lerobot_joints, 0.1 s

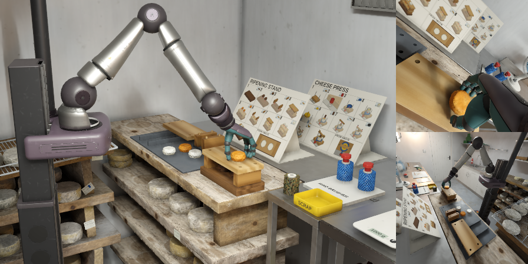R joints -15 48 -28 102 -80 -31 72, 602 7 117, 0 0 -100, 94 34 0, 61, tips 15 10 124, 21 86 126, 4 85 126, -12 83 122, -28 86 110. Torso joints 838. Base. Camera 156 -1744 768, 16 94 -30, 99 -17 0
{"j1.pos": -15.1, "j2.pos": 48.2, "j3.pos": -27.6, "j4.pos": 101.7, "j5.pos": -79.7, "j6.pos": -30.8, "j7.pos": 71.6, "grip.pos": 63, "thumb_x.pos": 15.0, "thumb_y.pos": 9.8, "thumb_z.pos": 124.3, "index_x.pos": 21.3, "index_y.pos": 85.5, "index_z.pos": 125.5, "middle_x.pos": 3.9, "middle_y.pos": 85.4, "middle_z.pos": 125.6, "ring_x.pos": -12.4, "ring_y.pos": 83.4, "ring_z.pos": 122.1, "little_x.pos": -28.3, "little_y.pos": 85.9, "little_z.pos": 109.9, "t1.pos": 837.9, "forward.pos": 0.0, "left.pos": 0.0, "turn_left.pos": 0.0}

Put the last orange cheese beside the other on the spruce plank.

{"j1.pos": -15.1, "j2.pos": 48.2, "j3.pos": -27.6, "j4.pos": 101.7, "j5.pos": -79.7, "j6.pos": -30.8, "j7.pos": 71.6, "grip.pos": 68, "thumb_x.pos": 15.0, "thumb_y.pos": 6.7, "thumb_z.pos": 124.3, "index_x.pos": 21.2, "index_y.pos": 87.1, "index_z.pos": 125.5, "middle_x.pos": 3.9, "middle_y.pos": 87.3, "middle_z.pos": 125.5, "ring_x.pos": -12.3, "ring_y.pos": 87.4, "ring_z.pos": 121.9, "little_x.pos": -28.0, "little_y.pos": 88.3, "little_z.pos": 109.5, "t1.pos": 838.0, "forward.pos": -0.1, "left.pos": -0.1, "turn_left.pos": 0.0}
